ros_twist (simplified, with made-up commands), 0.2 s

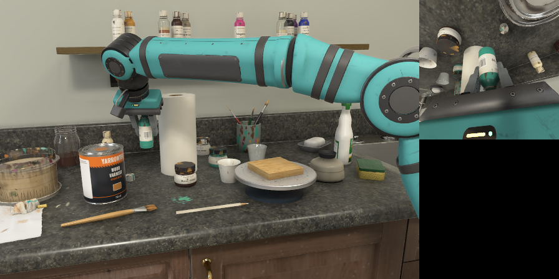R 730 501 147, 45 -24 -86, 47 88 0, 34. Camera -156 655 337, 91 -34 -24, -36 -93 -2

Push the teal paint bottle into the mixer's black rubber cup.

twist: {linear: {x: -0.188, y: -0.116, z: 0.035}, angular: {x: -0.03, y: 0.00, z: 0.59}}
gripper: {position: 0.000}
